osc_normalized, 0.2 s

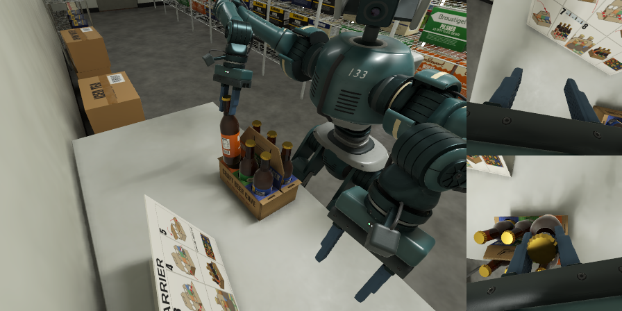R 407 -132 1101, 28 20 -94, 26 -96 -13, 31. L 506 392 1121, 31 1 -95, 11 -99 2, 61. Base. Camera 743 464 1507, -39 -65 -65, -86 51 1

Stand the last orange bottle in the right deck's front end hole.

[-0.084, -0.014, -0.033, 0.033, 0.011, 0.011, 0.64, 0.000, 0.000, 0.000, 0.000, 0.000, 0.000, -0.11, 0.000, 0.000, 0.000]
